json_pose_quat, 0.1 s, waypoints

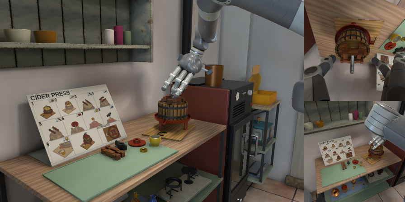R 673 -10 196, 38 16 -91, -33 94 3, 108, tips 0 -68 177, 30 120 161, 0 64 178, -30 120 160. Camera -27 891 381, 68 -70 -20, -72 -70 0
{"arm": {"position": [0.673, -0.010, 0.196], "rotation": [0.204, -0.162, 0.964, 0.048], "gripper": 0.108, "thumb": [0.000, -0.068, 0.177], "index": [0.030, 0.120, 0.161], "middle": [0.000, 0.064, 0.178], "ring": [-0.030, 0.120, 0.160]}}

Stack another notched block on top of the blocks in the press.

{"arm": {"position": [0.681, 0.010, 0.237], "rotation": [0.202, -0.212, 0.955, 0.058], "gripper": 0.106, "thumb": [0.000, -0.066, 0.176], "index": [0.030, 0.125, 0.156], "middle": [0.000, 0.063, 0.178], "ring": [-0.030, 0.124, 0.157]}}
